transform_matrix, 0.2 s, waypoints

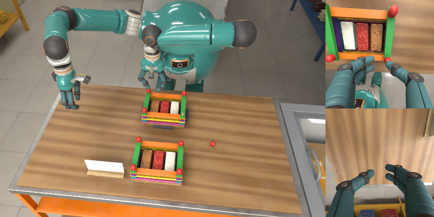R 580 -300 152, 0 0 -100, 99 13 0, 24, tips 0 -21 145, 12 20 147, -12 20 146. L 401 -50 118, 1 0 -100, 13 -99 0, 25, tips 0 22 145, 12 -20 147, -12 -20 147. Base. Camera 1143 159 839, -65 -15 -74, -23 97 0
right matrix: -0.131 0.991 -0.003 0.580 0.991 0.131 -0.001 -0.300 0.000 -0.003 -1.000 0.152; gripper: 0.024; thumb: 0.000 -0.021 0.145; index: 0.012 0.020 0.147; middle: -0.012 0.020 0.146
left matrix: 0.992 0.125 0.013 0.401 0.125 -0.992 0.000 -0.050 0.013 0.001 -1.000 0.118; gripper: 0.025; thumb: 0.000 0.022 0.145; index: 0.012 -0.020 0.147; middle: -0.012 -0.020 0.147
base: 0.000 0.000 0.000

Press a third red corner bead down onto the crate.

right matrix: -0.131 0.991 -0.003 0.580 0.991 0.131 -0.001 -0.300 -0.001 -0.003 -1.000 0.152; thumb: 0.000 -0.021 0.146; index: 0.012 0.021 0.147
left matrix: 0.992 0.126 0.012 0.400 0.126 -0.992 0.004 -0.050 0.012 -0.002 -1.000 0.110; thumb: 0.000 0.021 0.145; index: 0.012 -0.020 0.146
